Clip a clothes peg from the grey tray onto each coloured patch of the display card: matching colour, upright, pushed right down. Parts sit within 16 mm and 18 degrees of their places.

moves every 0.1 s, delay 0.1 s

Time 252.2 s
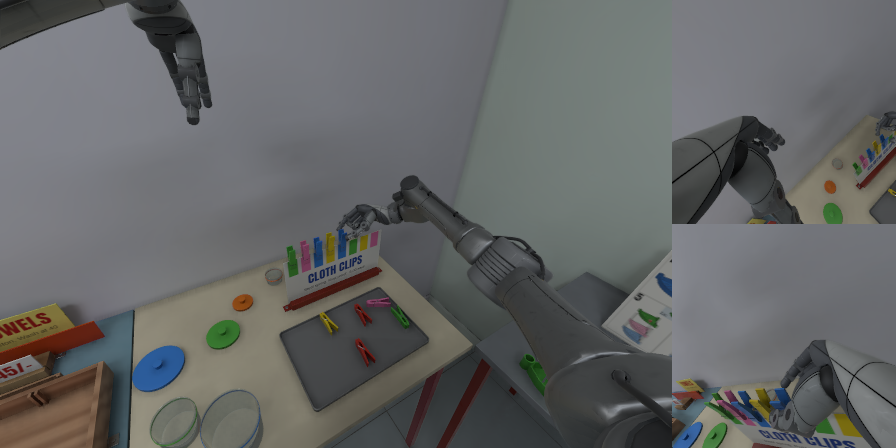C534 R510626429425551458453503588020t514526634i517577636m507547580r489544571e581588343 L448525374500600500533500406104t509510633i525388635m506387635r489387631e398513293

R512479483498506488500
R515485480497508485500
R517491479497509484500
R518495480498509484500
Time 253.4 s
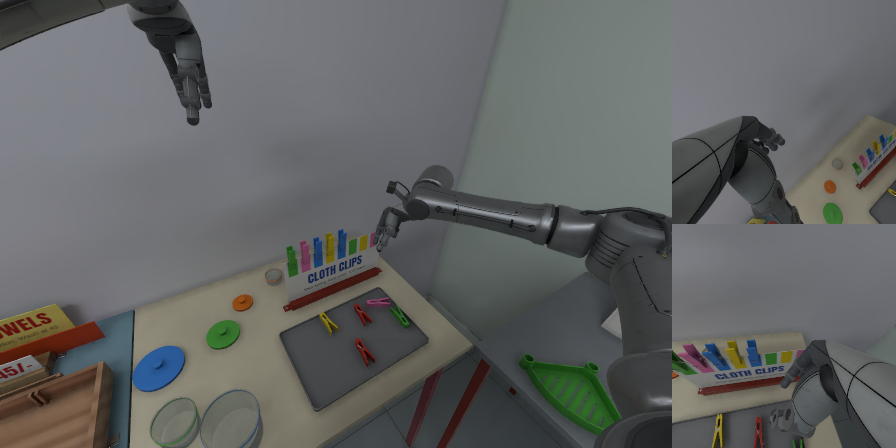C533 R534624410460588472499530595020t514526634i517576636m507547580r489544571e615566332 L448525374500600500533500406104t509510633i525388635m507387635r489387631e398514293

R514516487497509484500
R513518488497508483500
R511520489497508483500
R510521490497508483500e482506512
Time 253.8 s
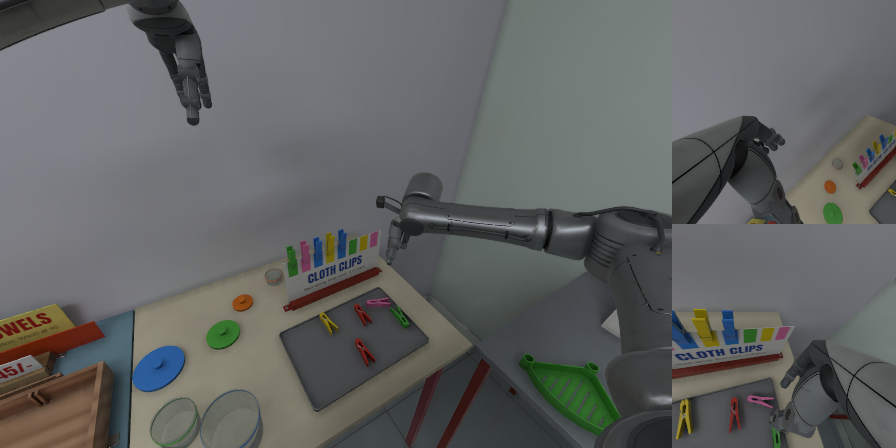C533 R542631405480594473520531593020t514526634i517576636m507547580r489544571e613566333 L448525374500600500533500406104t509510633i525388635m507387635r489387631e398514293

R509523491497508483500e479509513
R507524492497509483500e476511514
R505525493497509483500e473515514
R504526495497508483500e469519514
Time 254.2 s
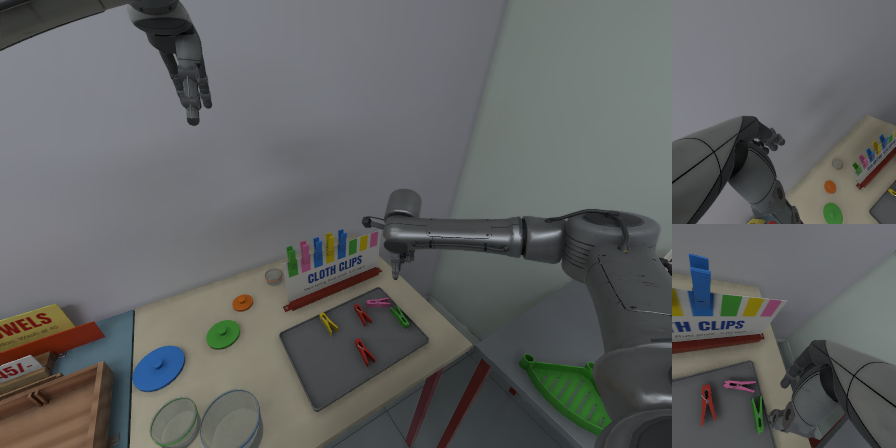C533 R547642401499596470540527588020t514526634i517576636m507547580r489544571e607569338 L448525374500600500533500406104t509510633i525388635m507387635r489387631e398514293

R503526495497508483500e466519514
R502527496497509483500e463519513
R500527497497509483500
R499528497497508483500
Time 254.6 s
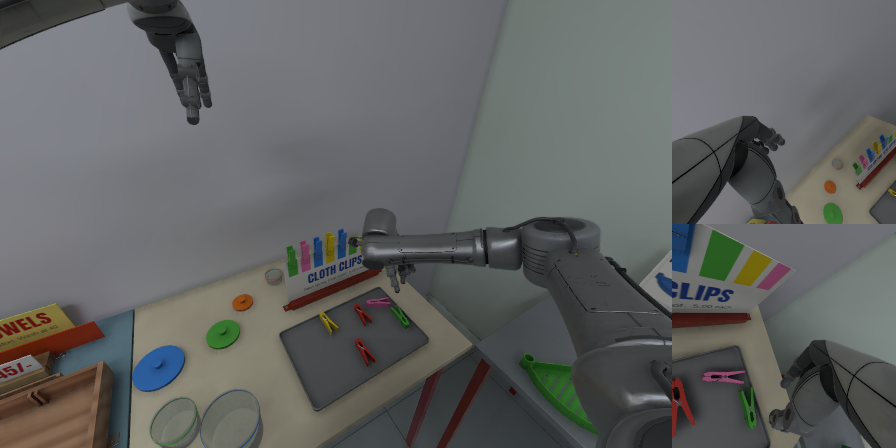C533 R550653400519592465557519580020t514526634i517576636m507547580r489544571e594576343 L448525374500600500533500406104t509510633i525388635m507387635r489387631e398513293

R498529498497508483500
R498527498498508484500
R498522498499507486500
R498517498499505490500
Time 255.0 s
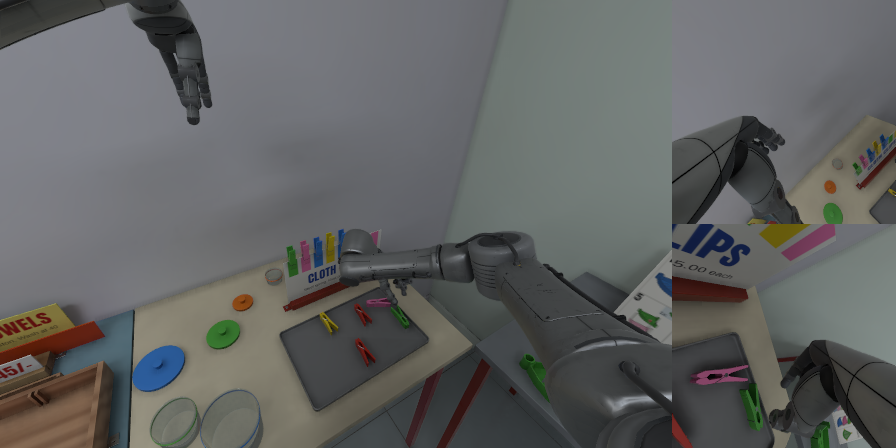C533 R551665399536583457570506571020t514526634i517576636m507547580r489544571e576586345 L448525374500600500533500406104t509510633i525388635m507387635r489387631e398513293

R499509498499502495500
hold
hold
hold
